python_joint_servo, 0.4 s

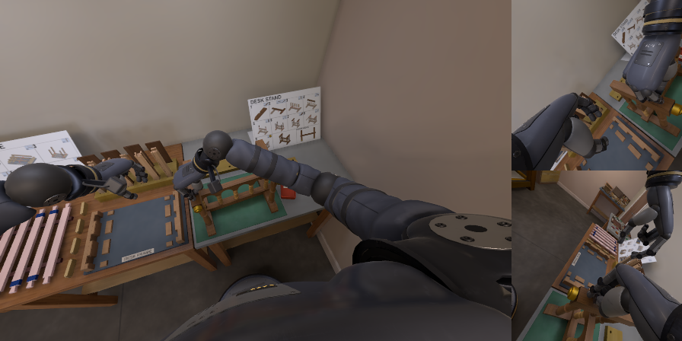R joints 41 13 -55 99 57 -75 -22, 443 83 278, 1 3 -100, 11 99 3, 0, tips 16 52 117, 26 48 125, 5 45 123, -10 42 58, -21 41 53. L joints 66 68 -76 128 51 -60 46, 474 218 349, 2 -1 -100, -94 35 -2, 38, tips 15 -20 124, 24 -73 125, 7 -73 125, -10 -40 66, -21 -39 59. Torso joints 911. Base. Head -18 55. Camera 119 -21 809, 55 -17 -82, -30 -95 0
right.servo_j([0.718, 0.219, -0.951, 1.731, 0.990, -1.311, -0.377])
right.gripper.move(0.000)
right.move_thumb(0.016, 0.052, 0.117)
right.move_index(0.026, 0.048, 0.125)
right.move_middle(0.005, 0.045, 0.123)
right.move_ring(-0.010, 0.042, 0.058)
right.move_little(-0.021, 0.041, 0.053)
left.servo_j([1.144, 1.191, -1.328, 2.232, 0.892, -1.039, 0.803])
left.gripper.move(0.038)
left.move_thumb(0.015, -0.020, 0.124)
left.move_index(0.024, -0.073, 0.125)
left.move_middle(0.007, -0.073, 0.125)
left.move_ring(-0.010, -0.040, 0.066)
left.move_little(-0.021, -0.039, 0.059)
torso.move(0.911)
base.move(0.000, 0.000, 0.000)
head.move(-0.308, 0.959)

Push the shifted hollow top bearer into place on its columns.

right.servo_j([0.711, 0.218, -0.955, 1.717, 0.986, -1.298, -0.389])
right.move_thumb(0.012, 0.042, 0.120)
right.move_index(0.028, 0.052, 0.126)
right.move_middle(0.004, 0.050, 0.126)
right.move_ring(-0.010, 0.041, 0.060)
right.move_little(-0.021, 0.040, 0.055)
left.servo_j([1.144, 1.190, -1.328, 2.229, 0.894, -1.038, 0.801])
left.move_thumb(0.015, -0.021, 0.124)
left.move_index(0.024, -0.074, 0.126)
left.move_ring(-0.010, -0.041, 0.066)
left.move_little(-0.022, -0.039, 0.059)
head.move(-0.306, 0.960)
